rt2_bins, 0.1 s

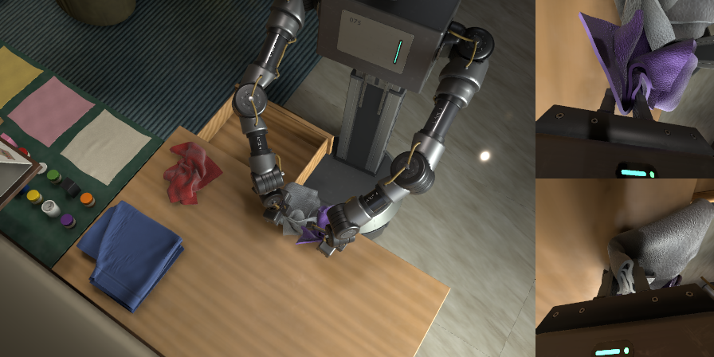R 562 -66 842, -10 20 -98, -100 -1 10, 24. L 576 107 842, -13 -18 -98, -98 17 10, 24. Base. Camera 1170 251 2482, -39 -24 -89, -48 88 -3

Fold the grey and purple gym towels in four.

0 128 128 128 128 128 128 185 128 128 128 128 128 128 185 128 128 128
